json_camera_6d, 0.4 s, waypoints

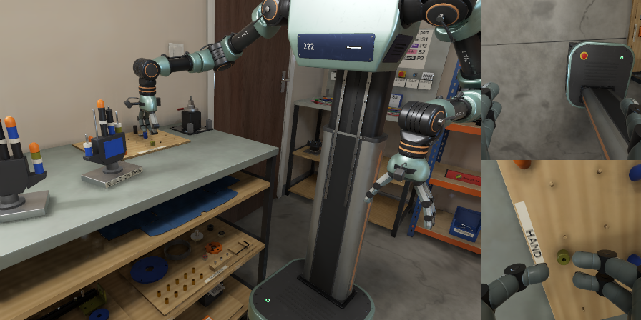R -344 -101 1103, -8 92 39, -63 -35 69, 22, tips 0 -20 129, 12 19 131, -12 19 131. L 397 124 737, -4 93 36, -69 -28 67, 126, tips 0 75 145, 12 -74 147, -12 -74 147. Base. Camera 1226, 4 -93 -36
{"right": {"position": [-0.344, -0.101, 1.103], "rotation": [-0.775, 0.195, -0.601, -0.627, -0.352, 0.695], "gripper": 0.022, "thumb": [0.000, -0.020, 0.129], "index": [0.012, 0.019, 0.131], "middle": [-0.012, 0.019, 0.131]}, "left": {"position": [0.397, 0.124, 0.737], "rotation": [-0.723, 0.222, -0.654, -0.690, -0.284, 0.666], "gripper": 0.126, "thumb": [0.000, 0.075, 0.145], "index": [0.012, -0.074, 0.147], "middle": [-0.012, -0.074, 0.147]}, "base": [0.000, 0.000, 0.000]}

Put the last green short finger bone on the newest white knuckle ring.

{"right": {"position": [-0.336, -0.098, 1.116], "rotation": [-0.776, 0.196, -0.599, -0.626, -0.349, 0.697], "gripper": 0.022, "thumb": [0.000, -0.020, 0.129], "index": [0.012, 0.019, 0.131], "middle": [-0.012, 0.019, 0.130]}, "left": {"position": [0.397, 0.124, 0.737], "rotation": [-0.723, 0.223, -0.654, -0.690, -0.283, 0.666], "gripper": 0.126, "thumb": [0.000, 0.075, 0.145], "index": [0.012, -0.074, 0.147], "middle": [-0.012, -0.074, 0.147]}, "base": [0.000, 0.000, 0.000]}
